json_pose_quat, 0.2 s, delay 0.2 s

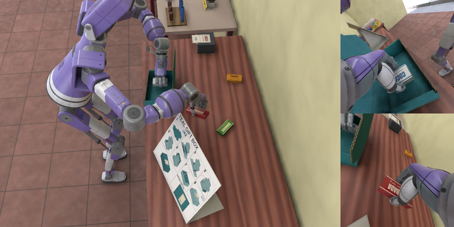R 553 -252 932, 1 -19 -98, 55 82 -15, 45, tips 15 14 124, 21 74 126, 4 74 125, -13 74 121. L 374 46 847, 0 -1 -100, 12 99 -1, 45, tips 16 -13 124, 22 -73 125, 4 -73 125, -12 -74 122. Base. Camera 359 -1409 2399, 3 62 -79, 100 -7 -2
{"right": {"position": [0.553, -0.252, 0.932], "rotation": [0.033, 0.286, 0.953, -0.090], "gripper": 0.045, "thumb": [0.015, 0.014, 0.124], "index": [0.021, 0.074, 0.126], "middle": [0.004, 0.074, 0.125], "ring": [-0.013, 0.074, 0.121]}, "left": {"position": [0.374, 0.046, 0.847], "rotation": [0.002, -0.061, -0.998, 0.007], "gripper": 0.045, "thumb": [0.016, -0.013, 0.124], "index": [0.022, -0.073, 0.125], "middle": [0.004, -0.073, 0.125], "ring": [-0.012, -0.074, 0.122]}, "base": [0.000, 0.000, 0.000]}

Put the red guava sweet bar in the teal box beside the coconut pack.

{"right": {"position": [0.553, -0.251, 0.933], "gripper": 0.030, "thumb": [0.016, 0.030, 0.122], "index": [0.020, 0.065, 0.123], "middle": [0.004, 0.069, 0.124], "ring": [-0.013, 0.071, 0.121]}, "left": {"position": [0.376, 0.044, 0.802], "rotation": [-0.001, -0.061, -0.998, 0.007], "gripper": 0.030, "thumb": [0.017, -0.029, 0.122], "index": [0.021, -0.065, 0.124], "middle": [0.004, -0.068, 0.124], "ring": [-0.012, -0.073, 0.122]}}
